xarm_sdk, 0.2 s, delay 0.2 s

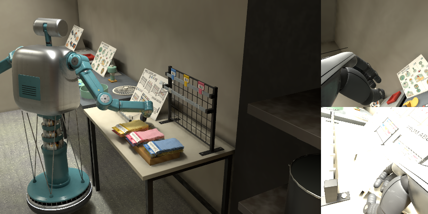R 257 -567 4, -7 36 -93, 98 19 0, 8, tips 17 31 106, 18 64 108, 6 44 74. L 448 476 331, 82 0 -58, -58 1 -82, 13, tips 15 -33 124, 22 -61 126, 4 -61 125. Base. Camera -1660 -1629 1005, 84 40 -37, 43 -90 0
right.set_servo_cartesian([257.0, -566.9, 3.7, 179.8, -21.5, 101.2])
right.set_gripper_position(70)
right.move_thumb(17.4, 30.7, 106.2)
right.move_index(17.8, 63.5, 107.6)
right.move_middle(6.3, 43.5, 74.2)
left.set_servo_cartesian([448.1, 476.0, 331.0, -125.1, 0.1, -90.4])
left.set_gripper_position(117)
left.move_thumb(15.1, -32.7, 124.2)
left.move_index(21.5, -61.4, 125.5)
left.move_middle(3.8, -60.6, 125.3)
base.move(0.0, 0.0, 0.0)

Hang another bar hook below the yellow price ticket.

right.set_servo_cartesian([257.0, -566.9, 2.7, 179.8, -21.5, 101.2])
right.set_gripper_position(4)
right.move_thumb(17.4, 35.8, 106.2)
right.move_index(17.9, 56.4, 107.7)
right.move_middle(6.4, 43.5, 74.3)
left.set_servo_cartesian([447.9, 476.0, 330.8, -125.2, 0.1, -90.4])
left.set_gripper_position(119)
left.move_thumb(15.1, -33.4, 124.2)
left.move_index(21.3, -62.0, 125.7)
left.move_middle(3.9, -60.1, 125.6)
base.move(-0.1, -0.2, 0.0)
